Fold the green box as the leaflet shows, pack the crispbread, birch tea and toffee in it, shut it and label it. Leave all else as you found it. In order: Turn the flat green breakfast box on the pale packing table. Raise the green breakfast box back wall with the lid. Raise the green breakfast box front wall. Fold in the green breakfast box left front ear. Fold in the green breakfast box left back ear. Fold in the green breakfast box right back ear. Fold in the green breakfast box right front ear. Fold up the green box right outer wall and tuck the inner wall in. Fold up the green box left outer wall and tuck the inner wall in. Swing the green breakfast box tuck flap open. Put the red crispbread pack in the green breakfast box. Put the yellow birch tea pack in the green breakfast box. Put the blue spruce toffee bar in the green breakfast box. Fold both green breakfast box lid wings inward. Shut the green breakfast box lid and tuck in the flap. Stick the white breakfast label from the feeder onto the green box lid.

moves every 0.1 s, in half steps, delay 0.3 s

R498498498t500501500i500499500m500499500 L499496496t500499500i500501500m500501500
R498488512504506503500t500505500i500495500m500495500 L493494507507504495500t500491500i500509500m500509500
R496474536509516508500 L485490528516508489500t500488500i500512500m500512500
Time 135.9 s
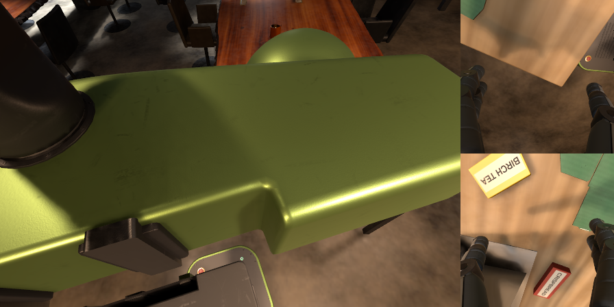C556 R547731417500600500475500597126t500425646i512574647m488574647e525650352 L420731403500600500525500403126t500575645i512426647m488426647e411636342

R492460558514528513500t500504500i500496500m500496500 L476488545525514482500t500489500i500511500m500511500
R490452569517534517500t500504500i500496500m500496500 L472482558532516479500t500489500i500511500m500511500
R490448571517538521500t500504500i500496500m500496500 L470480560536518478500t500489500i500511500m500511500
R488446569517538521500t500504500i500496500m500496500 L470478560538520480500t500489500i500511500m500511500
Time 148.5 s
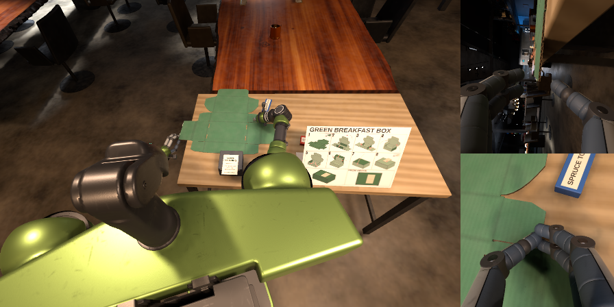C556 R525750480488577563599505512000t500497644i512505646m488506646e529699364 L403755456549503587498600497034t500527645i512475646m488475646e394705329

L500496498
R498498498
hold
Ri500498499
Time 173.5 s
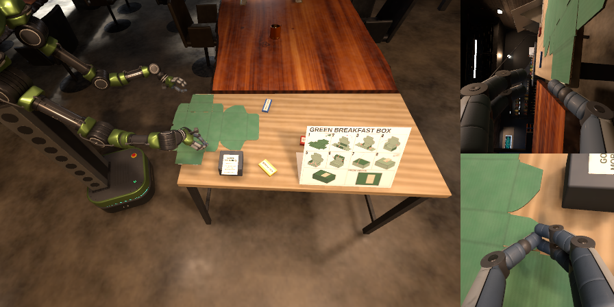C556 R448735429563577512512505401000t500497645i512505646m488505646e331697423 L408740554587504451497600502027t500523645i512478646m488479646e277715556

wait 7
R473506530497502493500 L496498501488498508500t500495500i500504500m500504500
R447516562496506487500 L491496503477496516500
R422522590493508481500 L489496504468494523500t500495500
R411514599494508477500 L485498504463494524500t500495500i500504500m500504500
R404508602494506473500 L485500504461494526500t500495500i500504500m500504500
R400504601495504471500 L484500501461496526500t500495500i500504500m500504500
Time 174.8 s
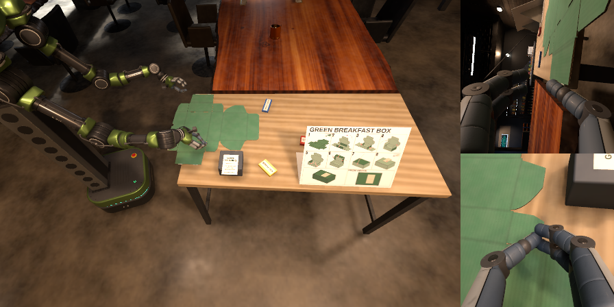C556 R445736432565575511511504401000t500497645i512505646m488505646e326702426 L408740554588505452493600496021t500519645i512481646m488481646e277715556

R397500596495502469500 L486500502461496526500t500495500i500504500m500504500
R393498594493500468500 L484500499461496526500t500495500i500504500m500504500
R390498587493498468500 L484502499461496526500t500495500i500504500m500504500
R385502580491496470500 L482502501461496526500t500495500i500504500m500504500
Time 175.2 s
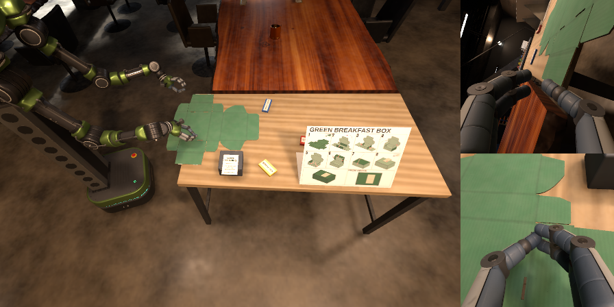C556 R428738451577564504507498400000t500497645i512505646m488505646e298719436 L405740554588508454477593472010t500513645i512486646m488486646e278714558

R381504571490494472500 L481502503461496526500t500496500i500504500m500504500
R376506564490494476500 L481502503461496526500i500504500m500504500
R373510556489492478500 L481502503461496528500i500504500m500504500
R370512547489490482500 L481500503461496528500i500502500m500501500
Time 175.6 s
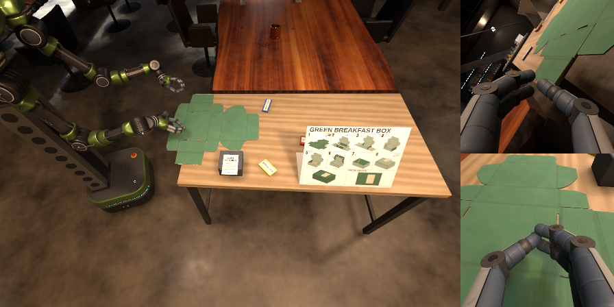C556 R410738466587549503507492401000t500497645i512505646m488505646e275724438 L402741555588511454465580451000t500507645i512490646m488490646e279714559

R369514541488490486500 L481500505463496528500t500494497i500503498m500504498
R366514536490488488500 L479500507463496528500t500486493i500509496m500510496
R365512532491488490500 L479500507465496529500t500479487i500515492m500516492
R366510528493486493500 L479498507463496528500t500486492i500511495m500511495
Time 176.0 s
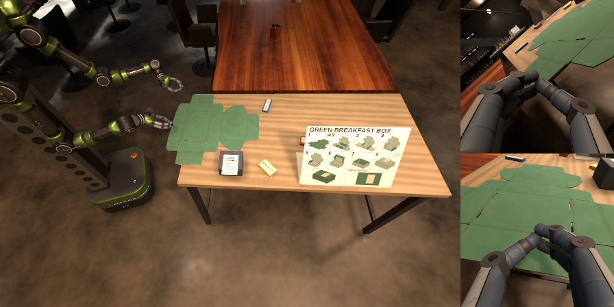C556 R391739475592540503510486401000t500497645i512505646m488505646e258724435 L400741555588514454456563436000t500505645i512494646m488494646e279713560

R364506524497486495500 L476498508463496528500t500494497i500505498m500505498
R365504520501484496500 L474498508463496528500t500501500i500499500m500499500
R364498516503484496500 L475498506463496526500t500502501i500498501m500498501
R364492512505482497500 L477498504465496525500m500499500
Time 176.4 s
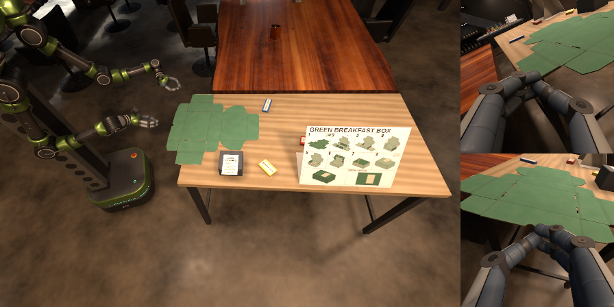C556 R366741481594534508516479404000t500497645i512505646m488505646e236718423 L396742556586519452448536422000t500500643i512496645m488496645e279713562

R369486506508482499500 L483498503477496516500
R380484500508484499500 L491498503488498508500
R417488498506490499500
Li500501500
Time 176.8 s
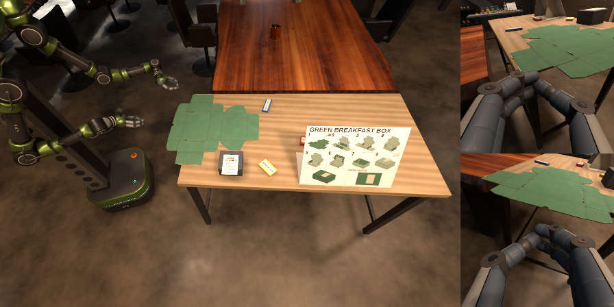C556 R343741484593532518525480405000t500497645i512505646m488505646e224708406 L392742558584522450447511416000t500503644i512494646m488494646e278713563

hold
R496498501 Lt500499500m500501500
hold
hold
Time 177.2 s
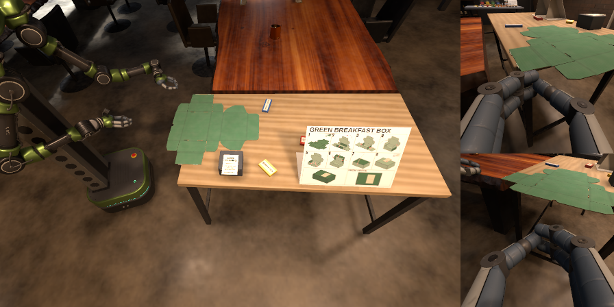C556 R331739484592531524530483406000t500497645i512505646m488505646e223703396 L392742558584523450447507415000t500503644i512494646m488494646e278713564

hold
hold
hold
R500502500
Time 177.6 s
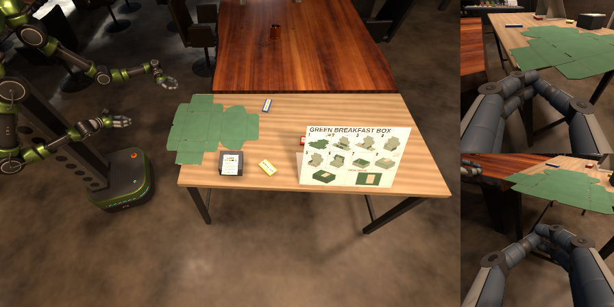C556 R330739484592531524530483406000t500497645i512505646m488505646e223703395 L392742558584522450447507415000t500503644i512494646m488494646e278713564

hold
hold
hold
hold
hold
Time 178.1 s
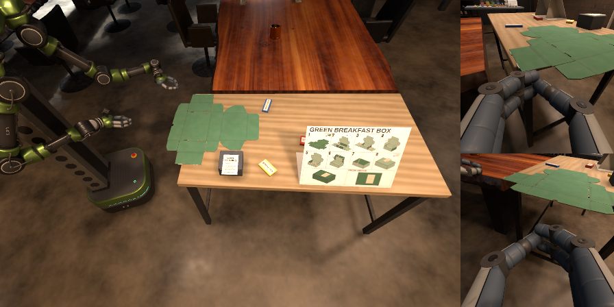C556 R330740484592531524530483406000t500497645i512505646m488505646e223703395 L392742558584522450447507415000t500503644i512494646m488494646e278713564

B501500499
B506502496
B515505491
B526508485
B535510479
R506502503 B543512474
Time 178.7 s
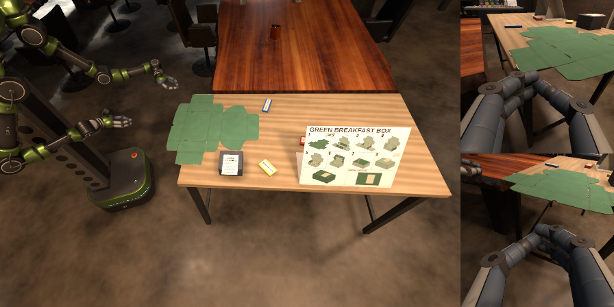C556 R332739484592531523529483406000t500497645i512505646m488505646e225703397 L394741557583522449446508416000t500503644i512494646m488494646e281713565

B550514469
L500500500 B556515466
B560516463
B563517461
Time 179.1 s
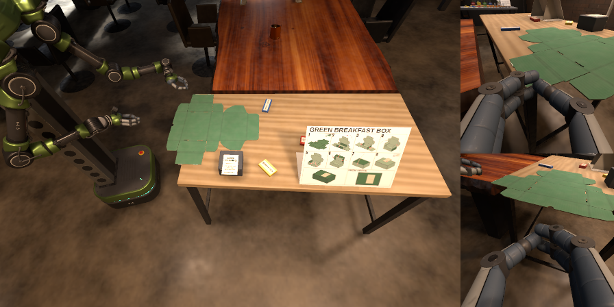C556 R345739486593531517523483404000t500497645i512505646m488505646e231703404 L412742555580522444441507419000t500503644i512494646m488494646e296713568

B564517460
B564517461
B562517462
B559516464
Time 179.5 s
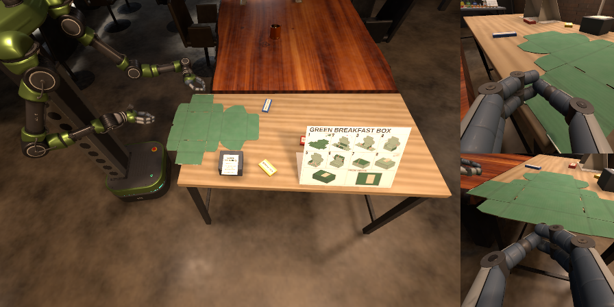C556 R369739487595531507512483402000t500497645i512505646m488505646e245703418 L442742548573522435432507427000t500503644i512494646m488494646e327713574

B554514467
B547513470
B540512475
B532509480
